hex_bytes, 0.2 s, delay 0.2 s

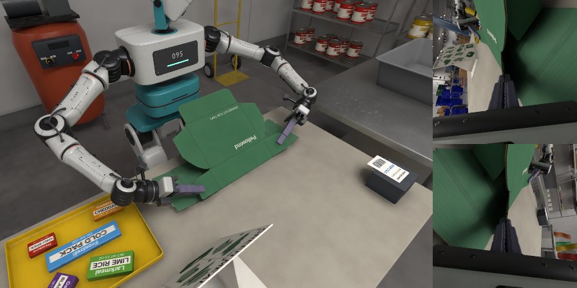R -47 690 566, 79 45 41, 57 -79 -23, 2. L 271 693 827, -57 46 -68, -11 78 61, 2. Base. Camera 734, 1 65 76, 100 -1 0

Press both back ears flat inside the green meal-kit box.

7D48387FA882896A6DFF57C97C67FB787890587FFF800800800
